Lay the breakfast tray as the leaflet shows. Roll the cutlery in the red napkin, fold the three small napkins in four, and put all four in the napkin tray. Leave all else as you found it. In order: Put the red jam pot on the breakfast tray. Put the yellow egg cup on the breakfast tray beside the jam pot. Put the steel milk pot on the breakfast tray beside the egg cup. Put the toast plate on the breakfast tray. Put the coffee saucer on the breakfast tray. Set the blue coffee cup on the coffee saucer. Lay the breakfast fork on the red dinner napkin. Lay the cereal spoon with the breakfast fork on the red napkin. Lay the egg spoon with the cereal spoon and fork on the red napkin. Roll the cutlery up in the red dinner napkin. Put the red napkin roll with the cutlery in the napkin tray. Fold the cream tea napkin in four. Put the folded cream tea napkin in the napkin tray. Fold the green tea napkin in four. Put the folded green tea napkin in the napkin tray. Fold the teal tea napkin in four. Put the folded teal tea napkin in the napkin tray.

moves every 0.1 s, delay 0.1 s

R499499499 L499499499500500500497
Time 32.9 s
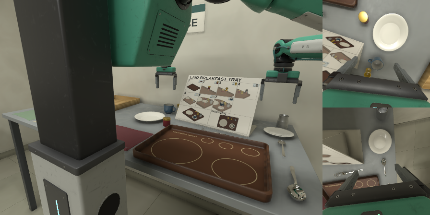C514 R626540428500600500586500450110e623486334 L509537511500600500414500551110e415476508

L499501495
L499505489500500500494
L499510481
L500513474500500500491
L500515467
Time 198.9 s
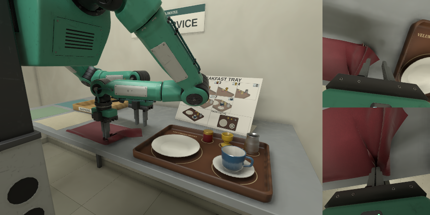C514 R439578421500600500585500448002e530522401 L477571439500600501586500449035e401517491

L499500500
L498500501
hold
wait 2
L500506496
L501513492499500500500
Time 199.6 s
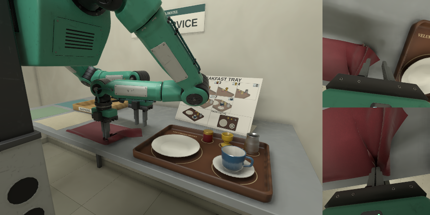C514 R439578421500600500585500448002e530522401 L477571440500600501586500449035e400518491

L501516491
L501514493
L500512495
L499510496
L499508498
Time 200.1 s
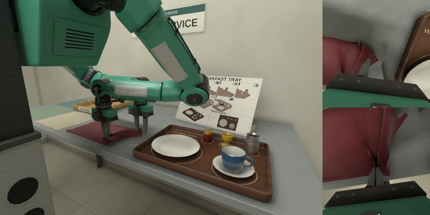C514 R439578421500600500585500448002e530522401 L477579436500600500586500449035e400521488

L499507499
L499507500
L499507500
L499504499
L499501499
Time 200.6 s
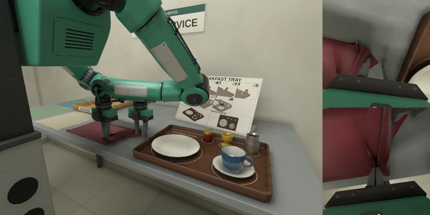C514 R439578421500600500585500448002e530522401 L477583436500600500586500449035e400522487

hold
hold
L499500500500500500493
L499500500500500500488
L498500500
L498500500500500500493
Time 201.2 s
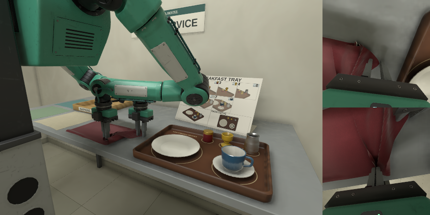C514 R439578421500600500585500448002e530522401 L477583436500600500586500448023e400522487

L498500500
L498500500500500500494
hold
L498500500500500500497
hold
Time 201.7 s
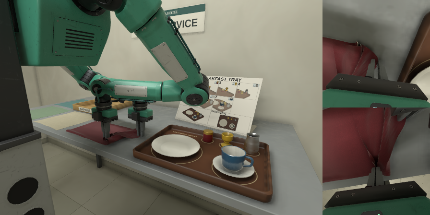C514 R439578421500600500585500448002e530522401 L476583436500600500586500448004e399522487

L498500500500500500495
hold
L498501500
hold
hold
hold
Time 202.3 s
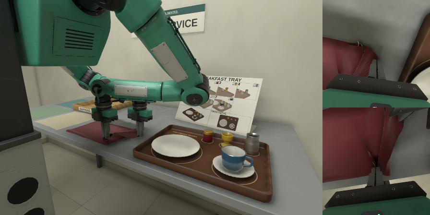C514 R439578421500600500585500448002e530522401 L476583437500600500586500448001e399522488

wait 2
L498494502
L498487504
L498482505
L497482506500500499500
L495483507499500498500
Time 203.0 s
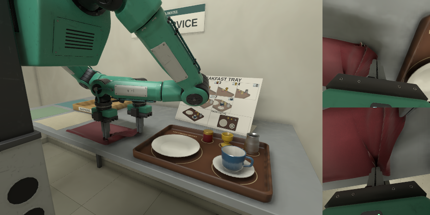C514 R439578421500600500585500448002e530522401 L475576439500600500586500449001e398519490

L493485507497500496500
L492486508496500494500
L492486509497500494500
L492487509497500494500
L492487509497500494500
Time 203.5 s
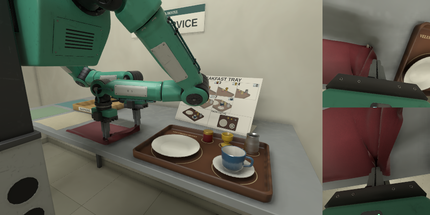C514 R439578421500600500585500448002e530522401 L472570443509599494585489449001e389517496

L492489507497500495500e482493511
L494491505498500496500
L497494503
hold
hold
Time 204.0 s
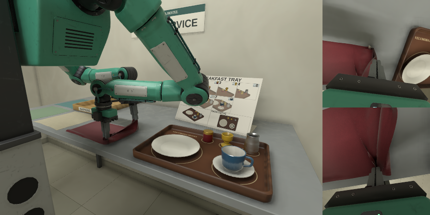C514 R439578421500600500585500448002e530522401 L470566446515599491585483449001e383515500

hold
hold
L496502502498500497500
L493504506497500495500
L490505508496500494500
L490505508496500493500
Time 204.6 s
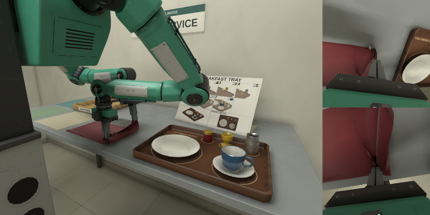C514 R439578421500600500585500448002e530522401 L468567448519598488584478450001e376516501

L490506508497500493500
L491506508497500493500
L491506508496500494500
L490508507496500494500
L491510507496500493500
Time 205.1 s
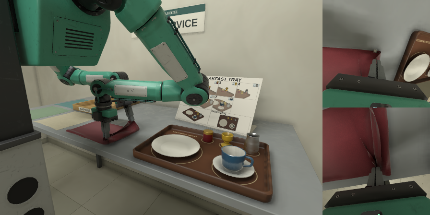C514 R439578421500600500585500448002e530522401 L463571452529594481580465452001e361516502

L491512507497500493500
L491514507497500493500
L491514507497500493500
L492513505497500494500
L494509504498500496500
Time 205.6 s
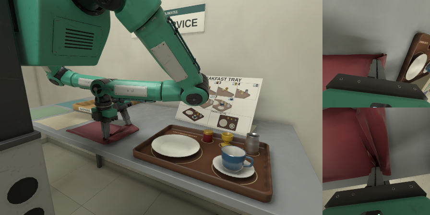C514 R439578421500600500585500448002e530522401 L458578457541588475575452454001e348516500

L497505502499500498500
hold
hold
hold
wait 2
L501499498
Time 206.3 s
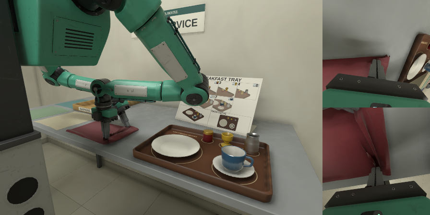C514 R439578421500600500585500448002e530522401 L457580457543587474574450455001e347516499

hold
hold
hold
R499500499500500500514 L500499499499500500513
R498500499
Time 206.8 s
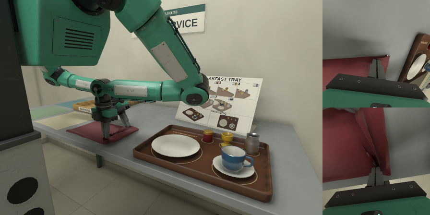C514 R439578421500600500585500448014e530522401 L458580457543587474574450455007e347517499

L500499500500500500500
hold
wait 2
R500499500
R499495500 L497496500
R498487500 L493490502
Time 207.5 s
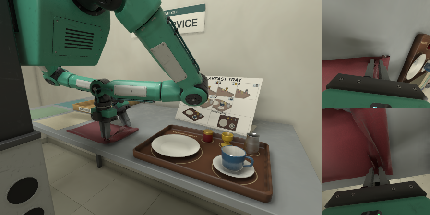C514 R439578421500600500585500448016e530522402 L458580457543587474574450455014e347516499

R501478503500500500511 L488483506501500500500e490487509
R508472508 L483478511502501501500
R516471513500500500523 L477474516503502504505
R524475516 L472473521504503506500
R526483518500500500512 L469473525506504507503
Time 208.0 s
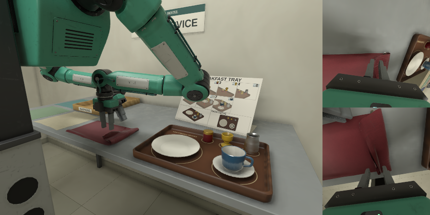C514 R445564426500600500586500448043e535515405 L447568465538589477575455451019e339507505

R524491517 L468473525506505508500
R520496514500500500506 L467473525506505508503e482467512
R515498510 L467473525506505508500
R509499506 L469475524506505508500
L472477522506504507500
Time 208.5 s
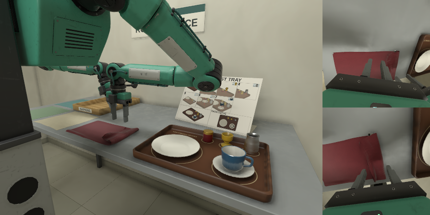C514 R454562433499600500586500448061e542508403 L431554479524596484575472441025e328491510

R502500500 L476479519505504506504
Re500502497 L480483515504503505500
L485487512503502504500
L489490508502502503500
R500499499 L493493505502501502500
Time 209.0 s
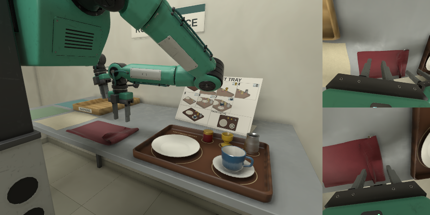C514 R454562433499600500586500448061e543509402 L422547487516598490574481436029e322482511

hold
hold
hold
R507496495 L505501492500499501503
R514491491 L510503485501498502509
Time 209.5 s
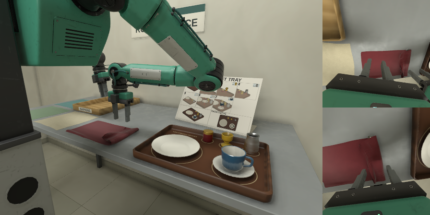C514 R456561432500600500586500448061e543508402 L421546486514599491575484436038e323483511

R523486487 L517506476501497503500
R529482483 L521508470502496504507e538518509
R535480480 L524509465502495504500
R539479479 L527509463503495505507
R542482479500499500500 L528511460503495505500
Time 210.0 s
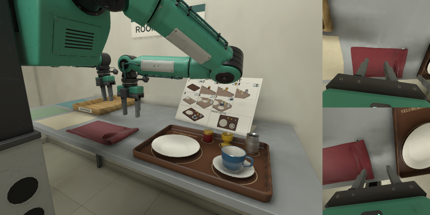C514 R471553424499600500586500448061e557497387 L432550471508600495580491441052e344493514

R543486481500497500500 L528510460503494505507
R545489481500496500500 L526511460502494505500
R546489481500496499500 L526513461502495505500
R546490481500497499500 L524517461502497505500e553522484
R545490482500497500500 L522520463502499504503
